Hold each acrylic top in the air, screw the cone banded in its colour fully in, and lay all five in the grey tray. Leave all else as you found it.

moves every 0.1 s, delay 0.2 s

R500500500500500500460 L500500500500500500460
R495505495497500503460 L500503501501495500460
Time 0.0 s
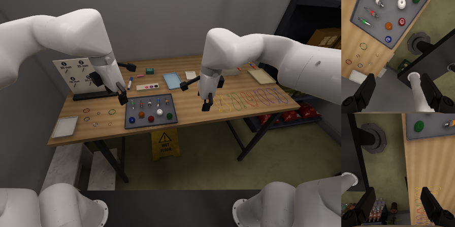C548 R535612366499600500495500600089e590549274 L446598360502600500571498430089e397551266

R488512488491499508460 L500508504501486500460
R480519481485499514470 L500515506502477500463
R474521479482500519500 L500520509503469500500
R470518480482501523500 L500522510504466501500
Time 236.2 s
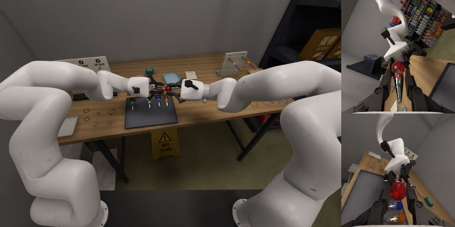C548 R498615394401503517512447584033e570554296 L488615396598496483495588454030e419564315

hold
hold
hold
hold
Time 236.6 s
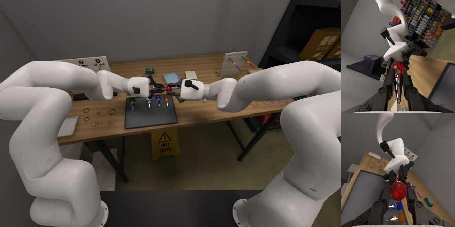C548 R498615394401503517513447584033e570554296 L488616395598496483495588454019e419564315

R500500499487500502500 L500499500513499498500
R500500499464501506500 L500499500535499494500
R500500499446502509500 L500499500554498491500
R500501500437502510500 L500500501563498489500
R500501500436502510500 L500500500564497489500
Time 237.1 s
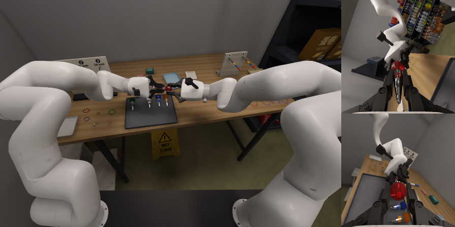C548 R498615394401503517514456589033e570554296 L488615395599497483497593463019e419563315

R500501500436502510500 L500499501564498489500e503500500
R500501499436502511500 L500499500564498489500
R501501500436502511500 L501499501565498489500
R500502499436502511500 L500500500564498489500
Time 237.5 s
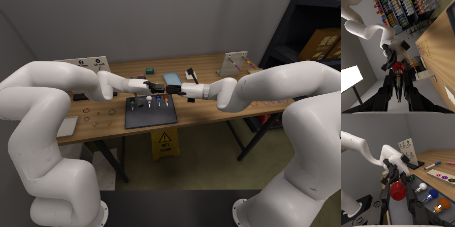C548 R498615394402504517517547587033e571554296 L488616395599497483512585551019e419563315

R500501499436502511500 L500499500564498488500
R500500499436502511500 L500498500564498488500
R501501500436501511500 L501499500564498488500
R500501500436501511500 L500499500564498489500
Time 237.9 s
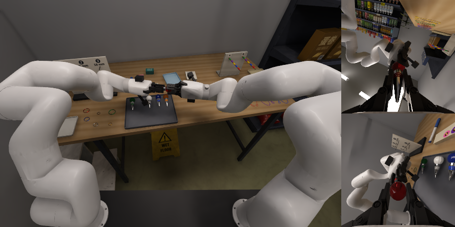C548 R498615394402503518507598521033e571553296 L488616395598497483517514597019e419563315

R500501500435502511500 L500499500564497489500
R500500500436502510500 L500499500564497489500
R501501500436502510500 L501499500564498488500
R500501500436502511500 L501500500564498488500e503501501
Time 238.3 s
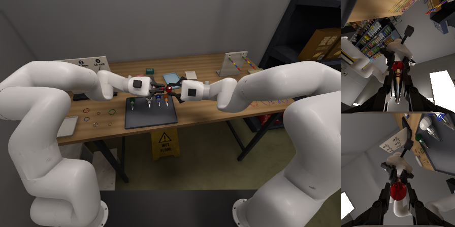C548 R498615394401503517494586449033e572554296 L488616395598497482513442581019e418563315

R500501500436503511500 L500500500564498488500
R500500500436503510500e497500499 L500500499564498489500
R500500500436502510500 L500499500564498489500
R500500500436502511500 L501499500564498489500
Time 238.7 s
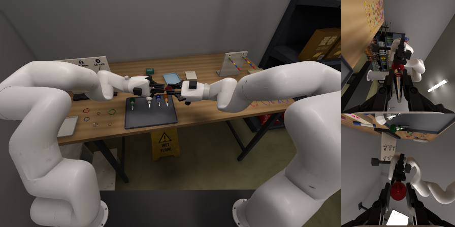C548 R498615394401503517483505402033e572554296 L488616395598497483496400498019e419564315

R500500501436503511500 L501500500564497489500
R500500500436503510500 L500500500563497489500
R500500500436502510500 L500500499563498489500
R500500500445502509500 L501500499555499491500
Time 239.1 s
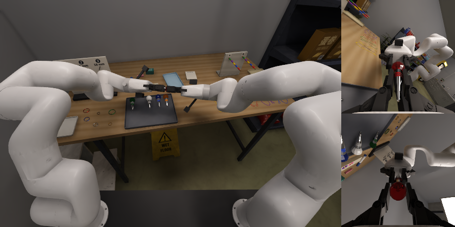C548 R498615394401503517486427433033e572554296 L488615396598497483485437424019e419564315

R500500500461501507500 L501500500539499493500
R500499500478501504500 L501499500523499496500
R500499500487500502500 L501500500513499497500
R498499500492500501500 L500500499508500499500
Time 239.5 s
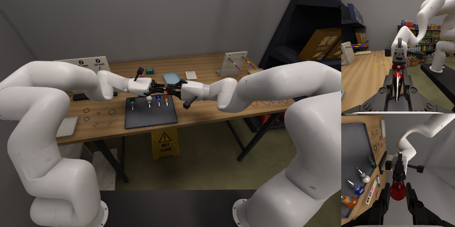C548 R498616394402504517496400498033e572554296 L488615395598497483483504402019e418563315

hold
hold
hold
L501500500500500500512
